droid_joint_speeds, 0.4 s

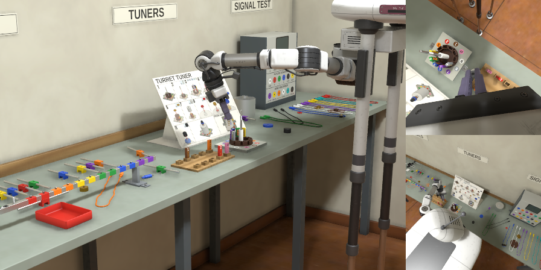R joints -95 104 97 79 64 105 149, 522 432 149, -25 -27 -93, -73 68 0, 8. Torso joints 564. Base. Camera -793 2336 659, 58 -78 -24, -80 -60 -1

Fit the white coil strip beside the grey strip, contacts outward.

[0.07, 0.01, -0.01, 0.71, 0.19, -0.13, 0.35, 0.95, -0.001, 0.000, 0.000, 0.000]
